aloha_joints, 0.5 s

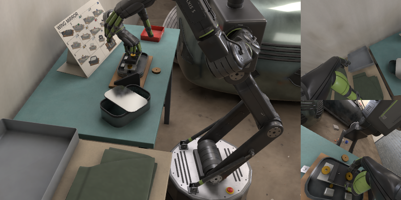R joints 93 40 -110 77 -51 92 57, 438 -231 915, 0 0 -100, -89 45 0, 29, tips 15 25 124, 24 69 125, 6 69 125, -10 41 64, -22 40 58. L joints 126 55 -68 75 84 -110 19, 461 382 1352, 0 0 -100, -100 0 0, 96, tips 15 12 123, 21 -106 124, 4 -106 125, -13 -107 122, -28 -104 102. Torso joints 431. Base. Camera 480 1217 1791, -7 -77 -63, -100 9 1
[2.194, 0.956, -1.192, 1.312, 1.461, -1.915, 0.334, 1.00, 0.015, 0.012, 0.123, 0.021, -0.106, 0.124, 0.004, -0.106, 0.125, -0.013, -0.107, 0.122, -0.028, -0.104, 0.102, 1.626, 0.705, -1.928, 1.339, -0.891, 1.601, 0.998, 0.30, 0.015, 0.025, 0.124, 0.024, 0.069, 0.125, 0.006, 0.069, 0.125, -0.010, 0.041, 0.064, -0.022, 0.040, 0.058, 0.431, 0.000, 0.000, 0.000]

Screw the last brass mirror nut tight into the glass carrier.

[2.188, 0.964, -1.190, 1.324, 1.464, -1.912, 0.339, 1.00, 0.015, 0.012, 0.123, 0.021, -0.106, 0.124, 0.004, -0.106, 0.125, -0.013, -0.107, 0.122, -0.028, -0.104, 0.102, 1.675, 0.508, -2.007, 1.455, -1.272, 1.837, 0.250, 0.30, 0.015, 0.025, 0.124, 0.024, 0.068, 0.125, 0.006, 0.068, 0.125, -0.010, 0.040, 0.066, -0.021, 0.039, 0.060, 0.434, 0.000, 0.000, 0.000]
